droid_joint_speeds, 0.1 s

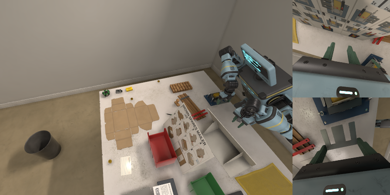R joints 165 4 -114 102 -49 64 -14, 414 46 109, -4 6 -100, -100 -8 3, 96. L joints 153 54 -91 96 109 -109 61, 506 321 221, 0 -1 -100, 28 -96 1, 40. Torso joints 263. Base. Camera 1188 733 1107, -7 -65 -75, -99 15 -3

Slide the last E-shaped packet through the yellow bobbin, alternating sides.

[-0.15, -0.26, 0.21, 0.23, -0.43, 0.65, 0.60, 0.26, 0.00, 0.00, 0.00, 0.00, 0.00, 0.00, -0.01, 0.64, -0.001, 0.000, 0.000, 0.00]
